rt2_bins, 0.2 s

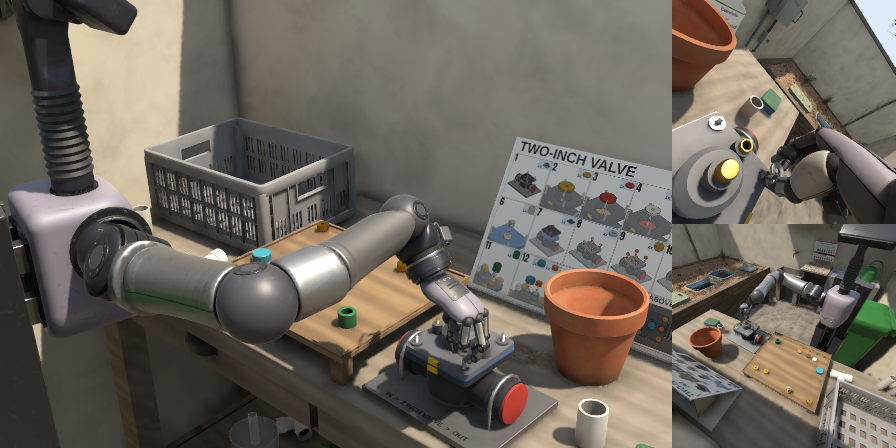R 444 -426 135, 1 -3 -100, 21 -98 3, 14, tips 12 26 105, 20 51 106, 5 53 105, -8 35 50. Base. Camera -179 -1133 768, 47 78 -42, 85 -53 -4

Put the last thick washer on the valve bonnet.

0 128 128 126 128 128 128 255 128 128 128 128 128 128 128 128 128 128 128 128 128 128 128
